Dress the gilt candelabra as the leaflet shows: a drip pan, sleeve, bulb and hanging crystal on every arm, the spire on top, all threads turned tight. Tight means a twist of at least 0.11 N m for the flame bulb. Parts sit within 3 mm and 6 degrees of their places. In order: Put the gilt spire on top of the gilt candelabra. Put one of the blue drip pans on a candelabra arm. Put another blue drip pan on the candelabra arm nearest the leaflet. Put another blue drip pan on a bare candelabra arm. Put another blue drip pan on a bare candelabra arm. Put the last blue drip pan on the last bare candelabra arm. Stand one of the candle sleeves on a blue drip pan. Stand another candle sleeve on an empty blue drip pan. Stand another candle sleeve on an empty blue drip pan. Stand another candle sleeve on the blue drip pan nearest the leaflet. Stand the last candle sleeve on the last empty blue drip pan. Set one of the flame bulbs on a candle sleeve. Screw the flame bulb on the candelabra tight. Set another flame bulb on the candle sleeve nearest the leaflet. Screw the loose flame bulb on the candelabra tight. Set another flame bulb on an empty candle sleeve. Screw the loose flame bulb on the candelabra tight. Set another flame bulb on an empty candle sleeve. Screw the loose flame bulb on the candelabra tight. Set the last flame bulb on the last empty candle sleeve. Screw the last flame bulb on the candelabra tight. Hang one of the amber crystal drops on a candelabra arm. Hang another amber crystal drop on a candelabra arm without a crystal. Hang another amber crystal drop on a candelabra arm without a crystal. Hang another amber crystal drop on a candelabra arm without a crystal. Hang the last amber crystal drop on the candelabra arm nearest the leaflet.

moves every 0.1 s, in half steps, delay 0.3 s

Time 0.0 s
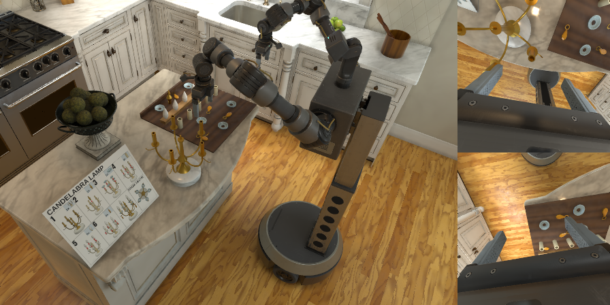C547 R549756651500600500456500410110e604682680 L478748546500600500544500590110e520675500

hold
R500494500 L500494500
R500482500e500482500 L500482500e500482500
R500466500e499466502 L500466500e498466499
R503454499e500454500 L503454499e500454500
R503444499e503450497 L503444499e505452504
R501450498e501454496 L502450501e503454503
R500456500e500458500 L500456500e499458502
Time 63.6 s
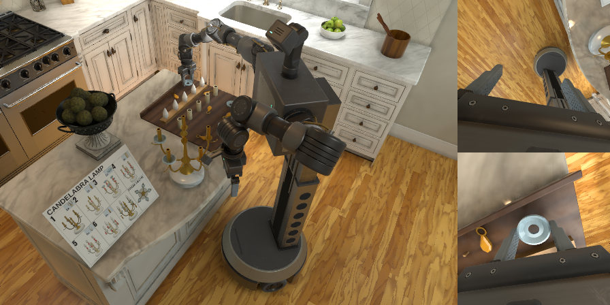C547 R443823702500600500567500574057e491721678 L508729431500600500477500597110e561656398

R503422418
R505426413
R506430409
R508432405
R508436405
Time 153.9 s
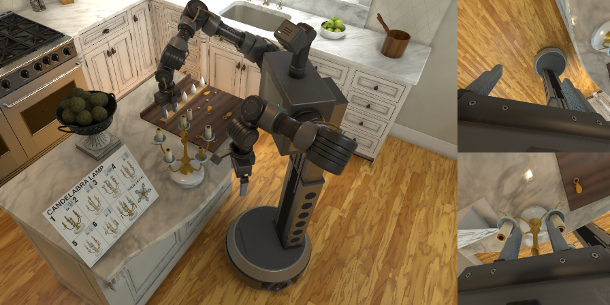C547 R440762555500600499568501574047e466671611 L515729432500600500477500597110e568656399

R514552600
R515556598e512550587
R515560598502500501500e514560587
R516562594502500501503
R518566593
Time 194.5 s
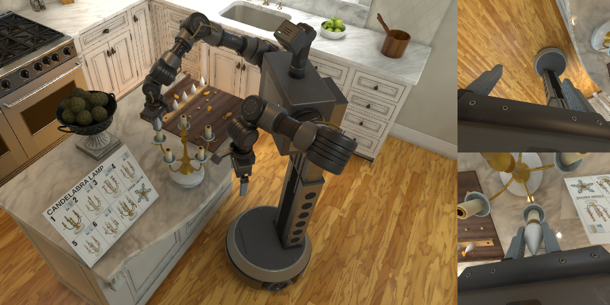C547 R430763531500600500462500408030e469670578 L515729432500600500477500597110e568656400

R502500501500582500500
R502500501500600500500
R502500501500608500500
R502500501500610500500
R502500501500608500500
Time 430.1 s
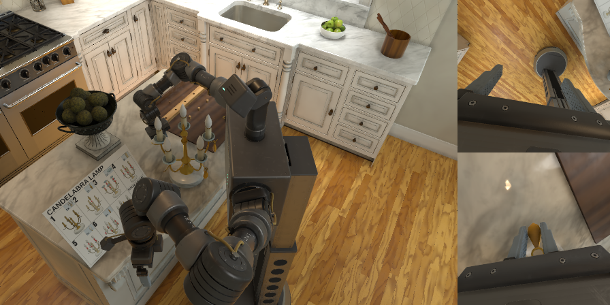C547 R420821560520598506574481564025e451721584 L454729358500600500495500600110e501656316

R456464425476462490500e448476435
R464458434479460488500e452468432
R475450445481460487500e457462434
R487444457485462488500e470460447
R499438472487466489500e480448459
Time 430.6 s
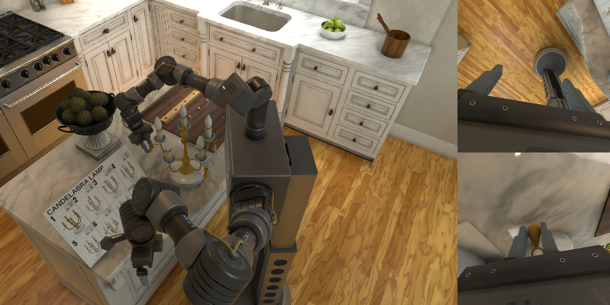C547 R409812540531595494545491589025e437715567 L454729358500600500495500600110e501656316

R513444488491472490500
R516458497494482494500
R513474500497490497500
R506488502499496497500
hold
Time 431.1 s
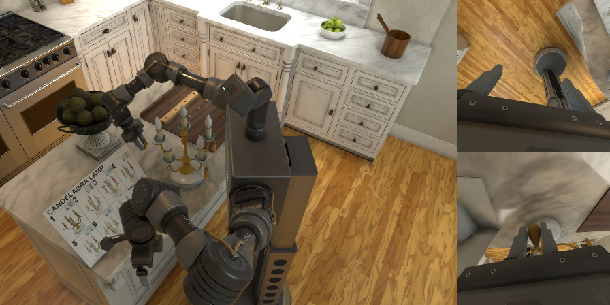C547 R410798535540592494522497598025e433704559 L454729357500600500495500600110e501656316

hold
hold
hold
R503500499501498503500
R503500499500498506500
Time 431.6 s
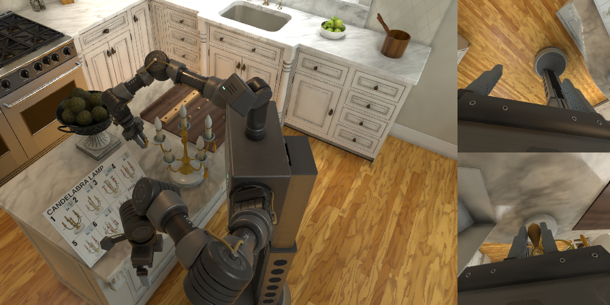C547 R410797535541591495520497598025e433703559 L453729357500600500495500600110e501656316

R505502498500500511500
R508504494502500513500
R509506493502498518500
R511506493503498522500
R513508494504500520500
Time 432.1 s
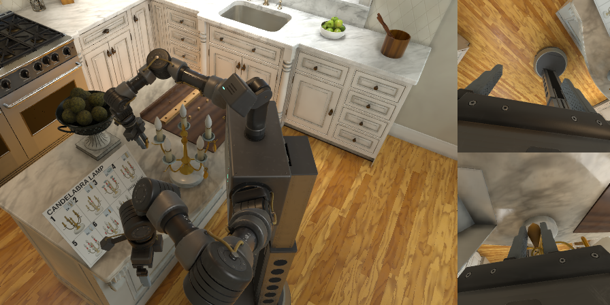C547 R411798535533594496520497598025e435703563 L454729358500600500495500600110e501656316

R514510496502500513500
R516512497498500499500
R518514496496500486500
R518516496497500478500
R518514496495500477500
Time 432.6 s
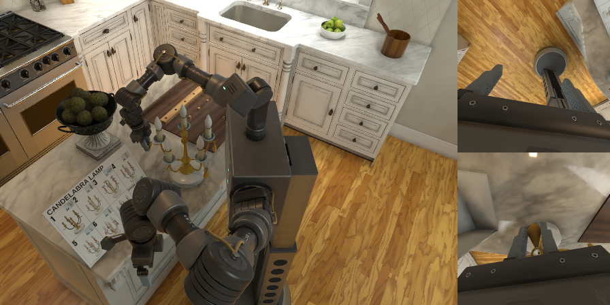C547 R415800533522597498519498598025e440703570 L454729358500600500495500600110e501656316

R518512496495500477500
R514508496496500480500
R513504498497500484500
R509504499498500487500
R504502499499500491500
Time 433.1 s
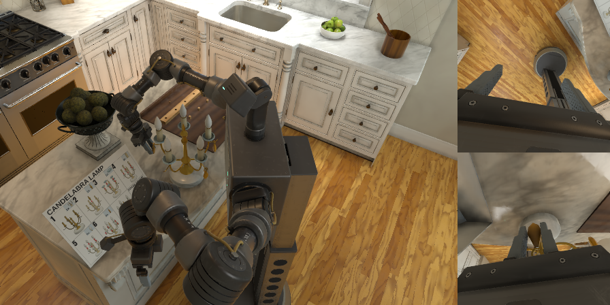C547 R419804532542590494519498598025e436708564 L454729357500600500495500600110e501656316

R503502499
R502500501501500498500
R502500501
hold
hold
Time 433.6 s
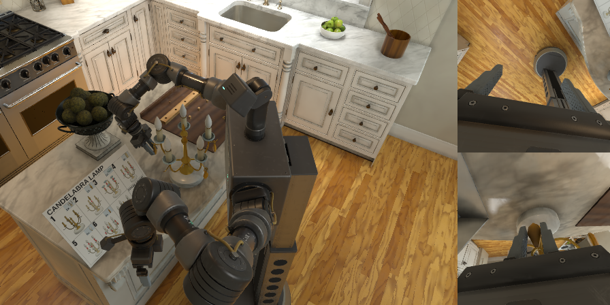C547 R420804532547588493519497598025e434709562 L453729357500600500495500600110e501656316

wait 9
R500500500498500499500
hold
hold
hold
hold
hold
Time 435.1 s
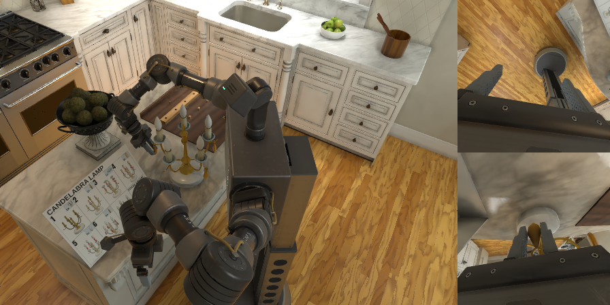C547 R420804532548588493519498598025e434709561 L454729357500600500495500600110e501656316

R500500500501500498517
hold
hold
hold
hold
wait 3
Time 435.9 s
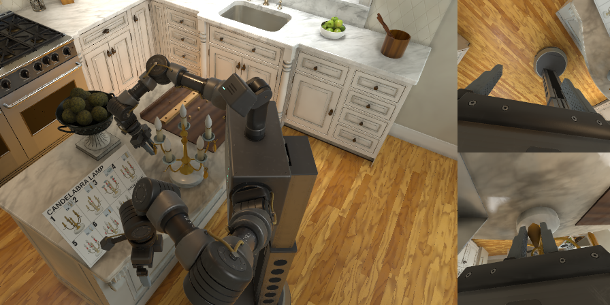C547 R420804532548587493519497598034e433709561 L454729357500600500495500600110e501656316

hold
hold
hold
R497494501
R493486502
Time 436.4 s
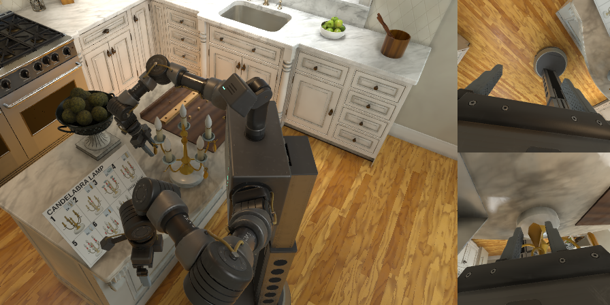C547 R420804532548587493519497598042e433709561 L454729357500600500495500600110e501656316

R487476502
R482466502499500502500e499470491
R475456504498504506500e505452498
R471450509495510509500e514452513
R475454529491516514500
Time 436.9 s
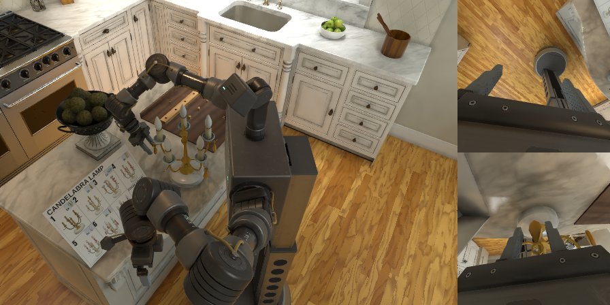C547 R418800533548588493519498598042e433706560 L454729358500600500495500600110e501656316

R483464554489522519500
R498484571491526525500
R512502582495530528500
R522518588498534529500
R530526591502536530500
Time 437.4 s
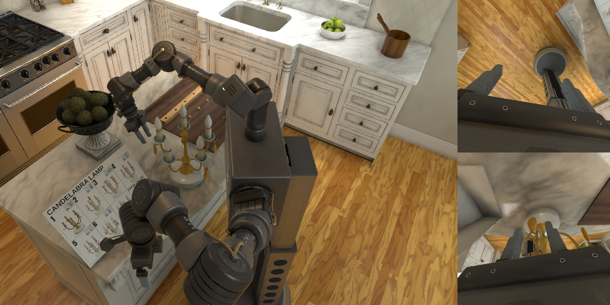C547 R413790542532593480534508594042e444698574 L453729357500600500495500600110e501656316

R535530593506542532500
R540532592512546532500
R544534592517548529500
R546534588520546528500
R547532584523548525500
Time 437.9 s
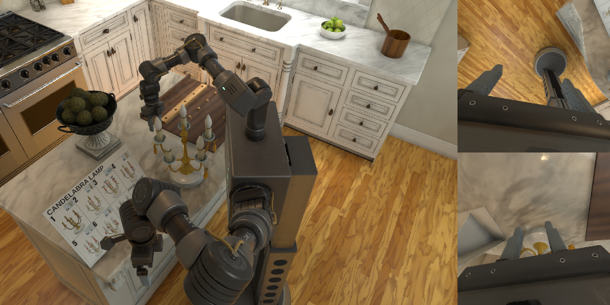C547 R421797567497598479561518577042e476707602 L454729357500600500495500600110e501656316

R546530580526548522503
R549530578529548519500
R551528577531550515500
R553526573530550512500
R555526572530548511500
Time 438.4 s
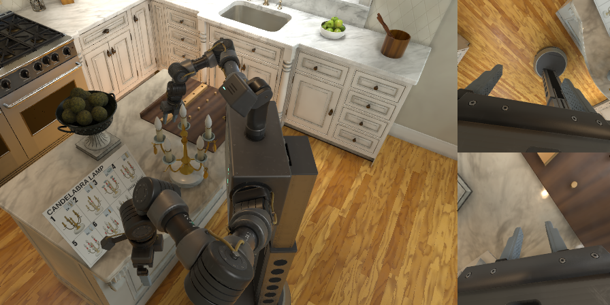C547 R433805589472596507585521549045e503717610 L454729358500600500495500600110e501656316

R561526574533550507500
R565524574532550505500
R571522571532550500500
R577524571530552498500e443506488
R583524571529552495500e441516488
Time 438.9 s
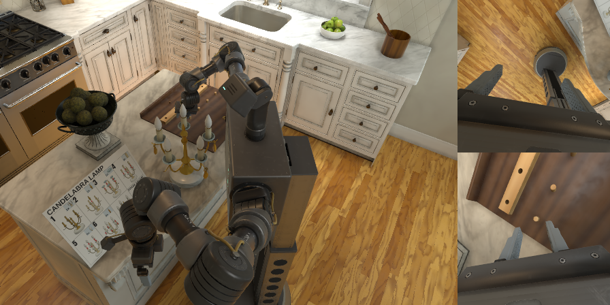C547 R451813610478585549598521508045e506719611 L454729358500600500495500600110e501656316

R594526571526552492500e447520488
R599522568521550488500e461516491
R603518563515546486500
R607516556507544486500
R609514551501540485500
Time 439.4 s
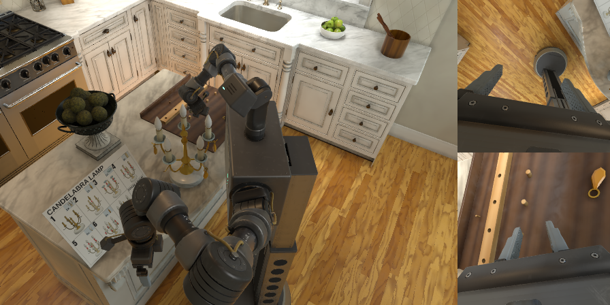C547 R474819629510571569593518468045e495722609 L453729358500600500495500600110e501656316

R605508539494534487500
R596502527491528488500
R581496516489522490500
R561494507487516494500
R540494501491510497500
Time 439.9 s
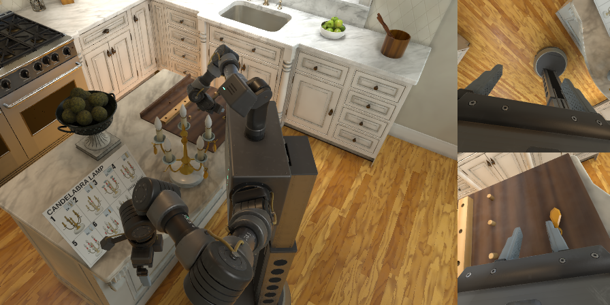C547 R501821640539570560580506440045e503722610 L454729358500600500495500600110e501656316

R523496500494506498500
R511498500
hold
hold
hold
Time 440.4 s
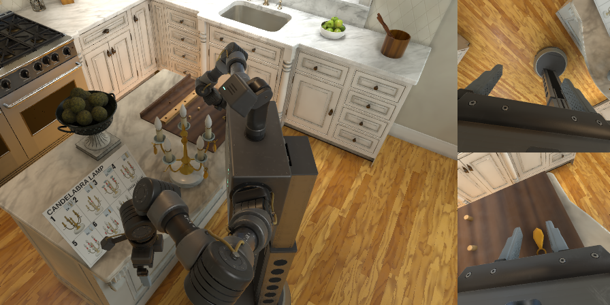C547 R509820640545572553576500435045e511720611 L454729358500600500495500600110e501656316

hold
R501506498
R500514500
R500526500
R500538500500500500493
R500542500
R500540500500498500491
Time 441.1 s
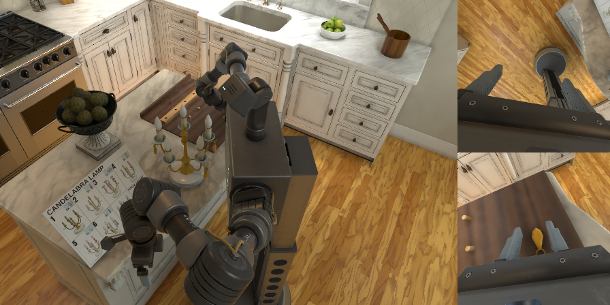C547 R509823640545572553576500435045e508721611 L454729357500600500495500600110e501656316

R498530499
R500518500
hold
hold
hold
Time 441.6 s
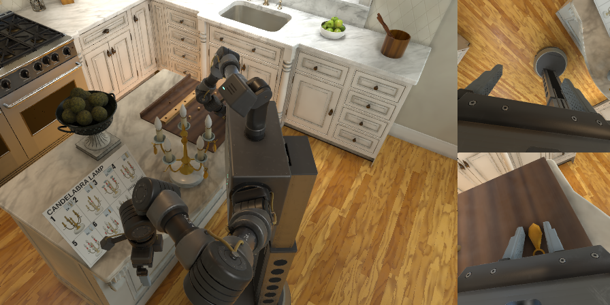C547 R509832640545572553576500435036e500725609 L454729358500600500495500600110e501656316

R500500500500500500482
hold
hold
hold
hold
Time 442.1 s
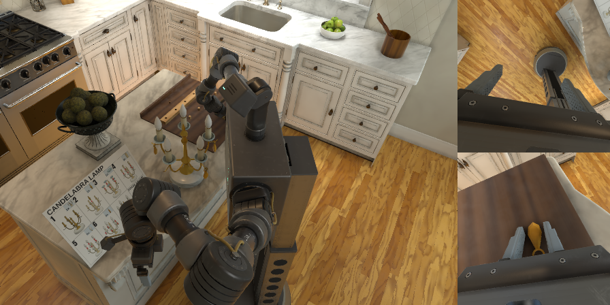C547 R509832640545572553576500435026e500725609 L454729358500600500495500600110e501656316

hold
hold
R500500500500500500504
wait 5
R500496500
R500490500
R500480500
R501472498498500499500
R493464495492492497500
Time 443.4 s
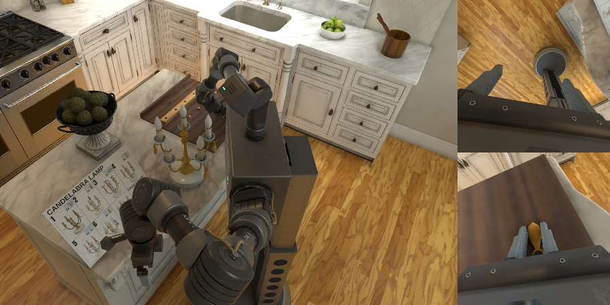C547 R509831640545572553576500435025e501725610 L454729358500600500495500600110e501656316

R482460492487484495500
R458470486480480495500
R435482480479476495500
R416494475479476493500
R404502471479476493500
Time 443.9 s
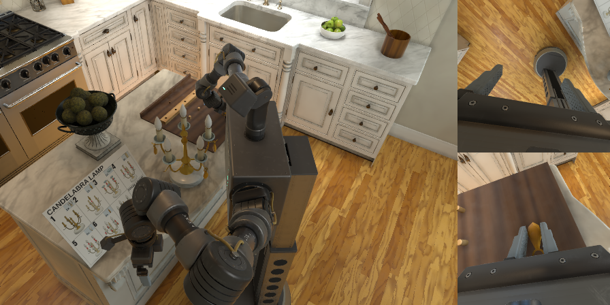C547 R505823638542576550582493443025e509720611 L454729358500600500495500600110e501656316

R399504467479474493500
R396500459477470494500
R398492454477468494500
R400486446477466494500
R404482441475464491500
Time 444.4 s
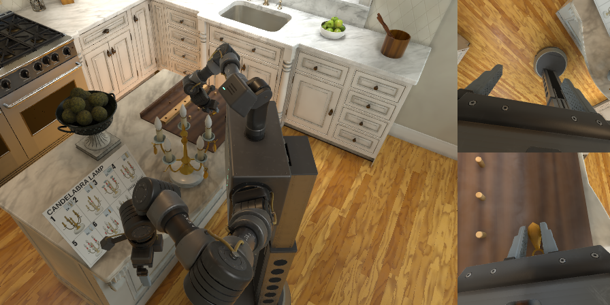C547 R480822630535583544592478468025e497722609 L453729358500600500495500600110e501656316

R405480437475464491500e433488479
R407476434477464492500e428474475
R407470432479462493500e430472471
R416466426479460493500e434470471
R419466423477460492500e435468467
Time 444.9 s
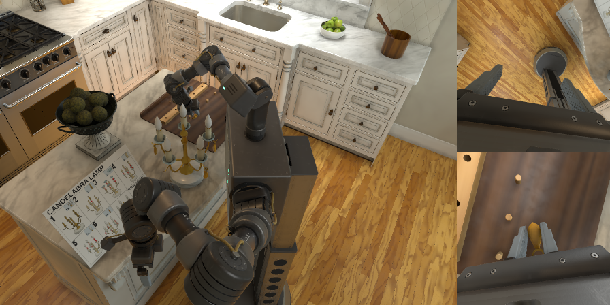C547 R457818616529589536595469501025e480720604 L454729358500600500495500600110e501656316

R425464423480460491500e435464461
R426462419482460492500e435462456
R432460417482458492500e438458453
R435456414482456492500e441456450
R442456410482456492500e448458450
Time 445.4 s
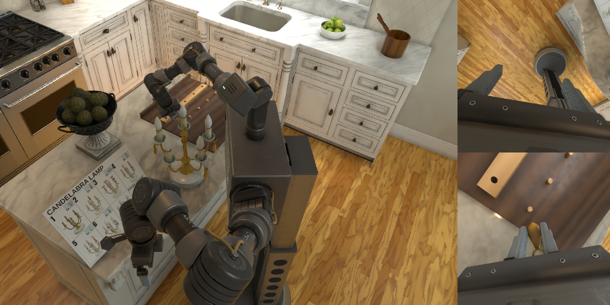C547 R435809596524593528585466541025e463711594 L454729358500600500495500600110e501656316

R447454408482456490500e448454444
R454452408484456490500e451452441
R457452405484454490500e455458440
R463454400486454491500e457456434
R469454400486454491500e461450429
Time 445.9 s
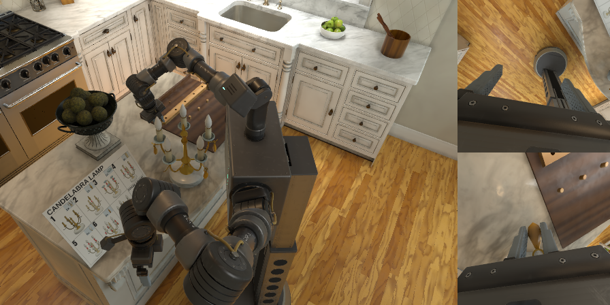C547 R419798573521595522558469575025e448699580 L454729358500600500495500600110e501656316

R476452398486452491500e466454429
R485456397489452490500
R491458393491452490500
R497464393491452488500e473462419
R503472393491452488500e478456412
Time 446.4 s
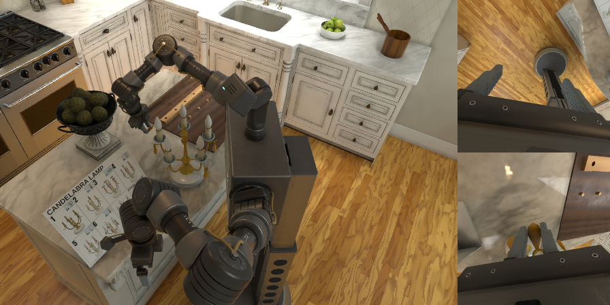C547 R410785547520596520518477596025e439688562 L454729357500600500495500600110e501656316

R512476394491452488500e481464415
R520486395493450489500
R526494395494450487500
R534508402496452488500
R539520406498454489500
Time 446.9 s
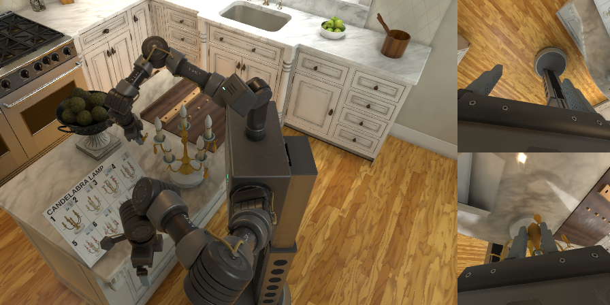C547 R412777515521595523467485593025e433679540 L454729357500600500495500600110e501656316

R545534412498454487500
R549544420498454487500
R550552430500458487500
R549554445500462489500e492534425
R541550461501470492500
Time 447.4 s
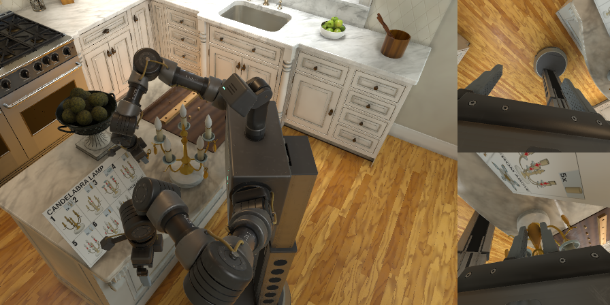C547 R421782493520593529433492574025e428683518 L454729357500600500495500600110e501656316

R532540475500478494500
R522528486499486496500
R513518492499490496500
hold
R501502498
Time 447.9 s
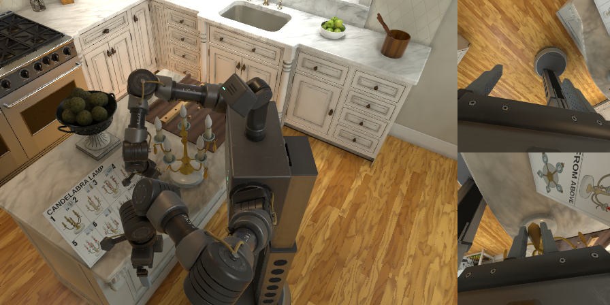C547 R432795481519592535414498551025e426691503 L454729357500600500495500600110e501656316

R500500500
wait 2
R501502503
R502502505502500501500
R506506508
R509508510503500499500
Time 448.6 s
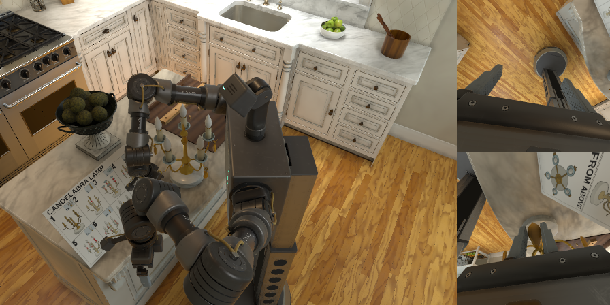C547 R433796481519591536413499549025e426692502 L454729357500600500495500600110e501656316

R514512515503500499500
R514514522505500498500
R512516521508502494500
R511514518513502494500
R511514518515500493500
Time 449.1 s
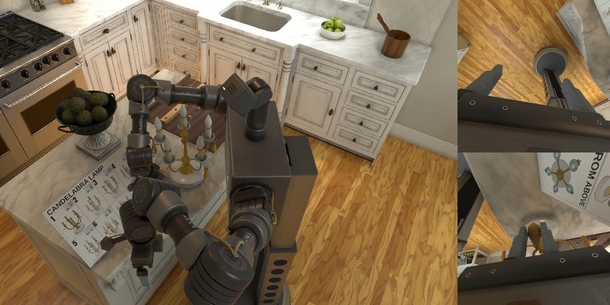C547 R436799484520590538413498549025e426694503 L454729357500600500495500600110e501656316

R509514516518498491500
R509512516518500491500
R509512516518500489500
R507510515518500491500
R507506511516500491500
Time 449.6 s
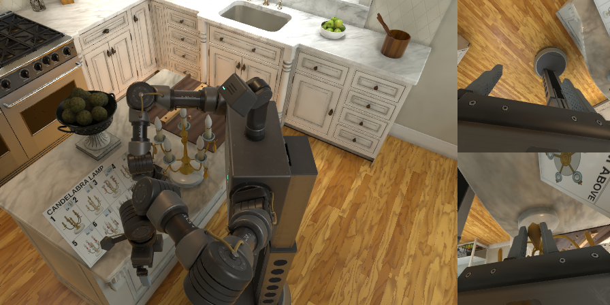C547 R438802488525583549413498549025e426700496 L454729357500600500495500600110e501656316

R506504508513500492500
R504504506510500495500
R502502505507500498500
R501500503505500498500
R501500503
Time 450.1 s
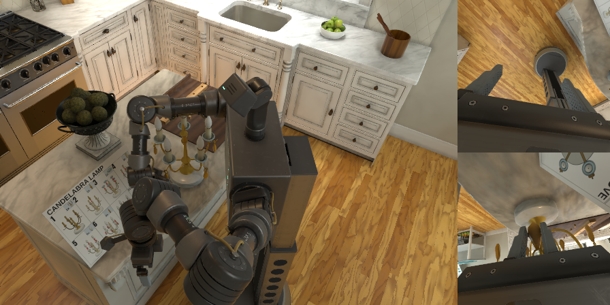C547 R440805491532573560413498549025e427706488 L454729357500600500495500600110e501656316

hold
hold
hold
hold
hold
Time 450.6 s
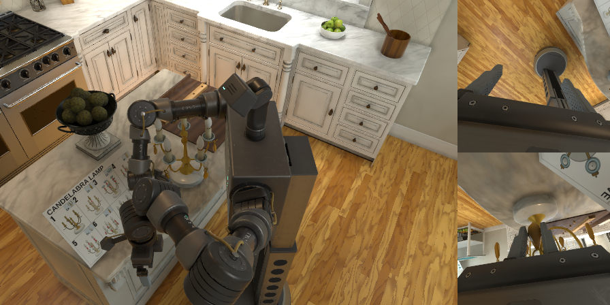C547 R440805492533571562413498549025e427707487 L454729357500600500495500600110e501656316

hold
hold
R497500501
hold
R500500500
hold
hold
hold
R500500500500500500517
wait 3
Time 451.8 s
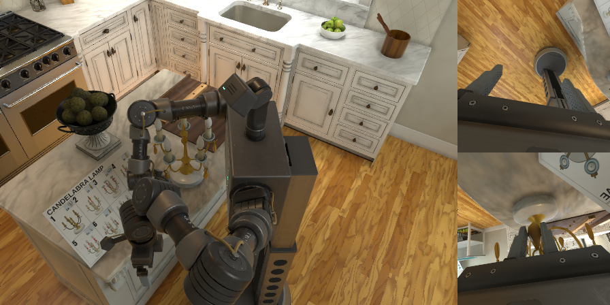C547 R440805492533571562413498549025e427707487 L454729357500600500495500600110e501656316

hold
hold
hold
hold
hold
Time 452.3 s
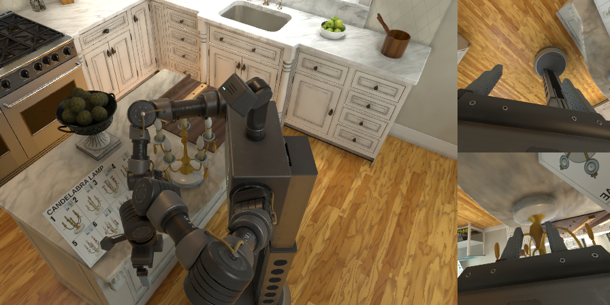C547 R440805492533571562413498549042e427707487 L454729357500600500495500600110e501656316

hold
R499496497
R495488490
R491478482
R488470473500500500507
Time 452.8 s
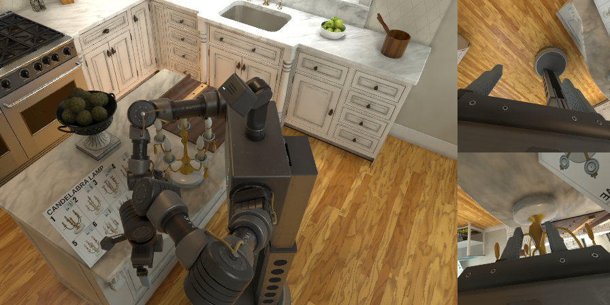C547 R440805492533571562413498549042e428707486 L454729357500600500495500600110e501656316

R490460463e519464464
R497450453500500500518e527452454
R521444446e530446455
R543442443500500500511
R556442448e529448470
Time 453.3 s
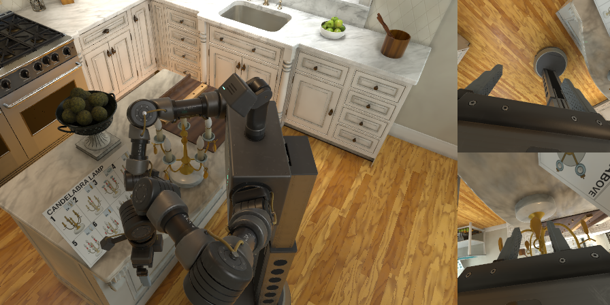C547 R437796483533571562413498549060e431699479 L453729358500600500495500600110e501656316

R558442455500500500507e530446474
R555450464e526454481
R545460473
R531472483
R518484491
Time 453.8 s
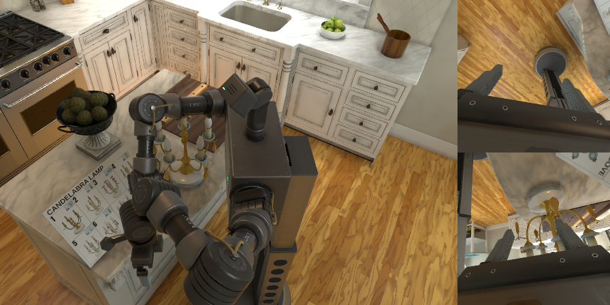C547 R449782471532572562412497548078e439686471 L454729357500600500495500600110e501656316

R507492498
R502498501501502498503
hold
hold
hold
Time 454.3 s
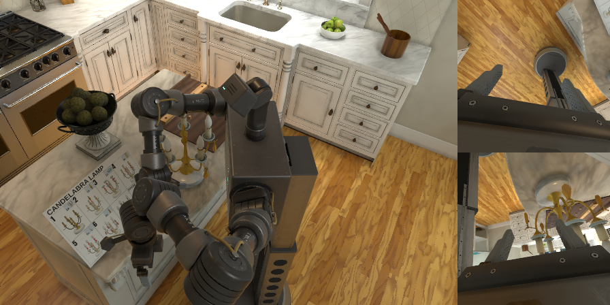C547 R455776468533571562413498548078e440683471 L454729357500600500495500600110e501656316

hold
hold
R500500500
hold
hold
